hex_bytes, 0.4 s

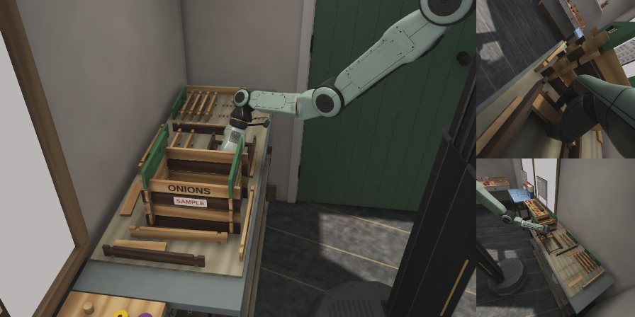R -43 904 1181, -28 96 6, -15 1 -99, 18, tips 18 31 149, 20 83 150, 8 52 80, -13 46 71. Base. Camera 948, 0 58 81, 100 1 0

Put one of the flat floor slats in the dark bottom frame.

7EC7FD7BD800800800CB28077B77FD804846800800800814800807813800800800
